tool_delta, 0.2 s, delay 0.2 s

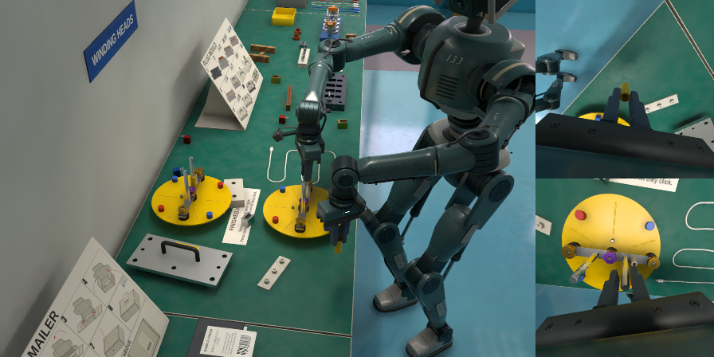R 111 986 1326, 0 100 0, -20 0 98, 20. L 177 988 1057, 0 100 -1, -92 0 -39, 16. Base. Camera 1135, 0 60 80, 100 0 0

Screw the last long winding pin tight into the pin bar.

R500500500500500441480 L500500500500500500497 B500500500
